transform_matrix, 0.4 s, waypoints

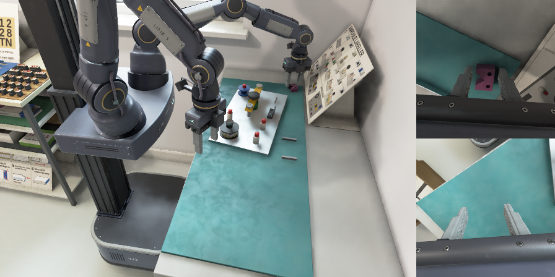R 362 -254 190, 0 0 -100, 48 88 0, 57. L 655 377 35, 0 0 -100, 96 30 0, 41. Base. Camera 461 -833 714, -12 74 -66, 99 16 0
right matrix: -0.877 0.481 -0.001 0.362 0.481 0.877 0.002 -0.254 0.001 0.001 -1.000 0.190; gripper: 0.057
left matrix: -0.296 0.955 -0.003 0.655 0.955 0.296 0.000 0.377 0.001 -0.003 -1.000 0.035; gripper: 0.041
base: 0.000 0.000 0.000

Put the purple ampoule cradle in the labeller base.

right matrix: -0.874 0.486 0.001 0.362 0.486 0.874 0.005 -0.254 0.001 0.005 -1.000 0.190
left matrix: -0.304 0.953 -0.001 0.655 0.953 0.304 0.001 0.378 0.002 -0.001 -1.000 0.023
